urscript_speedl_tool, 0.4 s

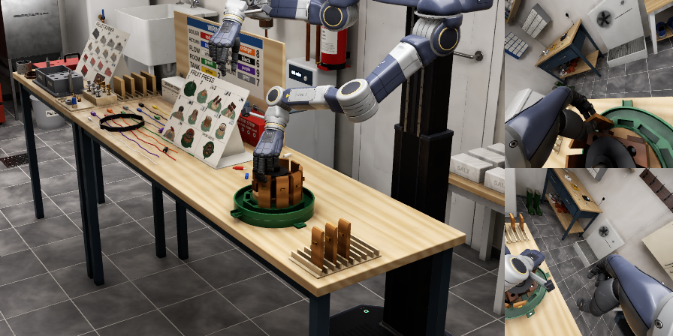R -75 546 2168, 0 100 0, -45 0 -89, 28, tips 15 17 125, 15 77 125, 6 44 74, -10 40 66, -21 39 60. L 26 836 2025, 2 100 -3, 38 2 93, 7, tips 15 -36 124, 24 -58 125, 7 -58 125, -10 -42 56, -22 -41 51. Base. Camera 979, 0 37 93, 100 1 0

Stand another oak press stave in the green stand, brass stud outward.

speedl(in_tool([0.000, 0.000, 0.000, 0.00, 0.00, 0.00]), a=5) # right
rq_move(181) # right
set_thumb([0.000, 0.000, 0.000]) # right
set_index([0.000, 0.000, 0.000]) # right
set_middle([0.000, 0.000, 0.000]) # right
set_ring([0.000, 0.000, 0.000]) # right
set_little([0.000, 0.000, 0.000]) # right
speedl(in_tool([-0.003, 0.001, 0.006, 0.00, 0.03, 0.00]), a=5) # left
rq_move(223) # left
set_thumb([-0.005, 0.056, 0.019]) # left
set_index([0.005, -0.033, 0.010]) # left
set_middle([0.002, -0.034, 0.013]) # left
set_ring([0.000, 0.000, 0.000]) # left
set_little([0.000, 0.000, 0.000]) # left
set_base([0.000, 0.000, 0.000])
